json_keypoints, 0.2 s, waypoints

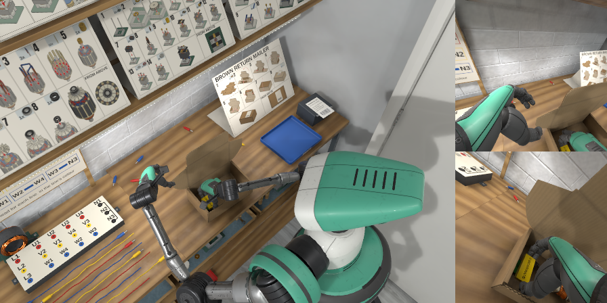R 514 60 55, 2 1 -100, 100 -9 2, 52, tips 14 10 125, 23 77 125, 6 77 126, -10 43 56, -22 42 51. L 600 175 236, -5 -64 -77, -100 9 0, 46, tips 15 -16 124, 24 -77 126, 7 -77 125, -10 -40 67, -21 -40 59. Base. Camera -110 576 1410, 44 -43 -79, -69 -73 1
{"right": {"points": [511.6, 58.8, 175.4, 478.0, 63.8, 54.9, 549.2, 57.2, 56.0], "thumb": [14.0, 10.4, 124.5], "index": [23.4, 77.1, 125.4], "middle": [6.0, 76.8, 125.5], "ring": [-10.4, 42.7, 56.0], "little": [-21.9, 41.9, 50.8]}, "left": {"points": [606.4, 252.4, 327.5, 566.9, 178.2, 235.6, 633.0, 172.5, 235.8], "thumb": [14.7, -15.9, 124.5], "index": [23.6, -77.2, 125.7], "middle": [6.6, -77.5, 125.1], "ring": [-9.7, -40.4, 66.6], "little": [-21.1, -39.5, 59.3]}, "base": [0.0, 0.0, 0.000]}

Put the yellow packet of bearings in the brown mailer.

{"right": {"points": [511.4, 56.9, 158.0, 485.4, 61.9, 37.5, 542.6, 56.5, 38.6], "thumb": [15.0, 23.4, 123.5], "index": [22.9, 70.9, 124.7], "middle": [6.5, 70.3, 124.5], "ring": [-9.7, 42.2, 56.2], "little": [-21.5, 41.9, 50.8]}, "left": {"points": [607.5, 252.1, 327.0, 567.4, 178.6, 234.9, 633.7, 172.3, 235.1], "thumb": [14.7, -15.3, 124.3], "index": [24.1, -77.6, 125.8], "middle": [7.3, -77.9, 125.2], "ring": [-9.7, -40.5, 66.5], "little": [-20.9, -39.5, 59.3]}, "base": [0.0, -0.1, 0.000]}
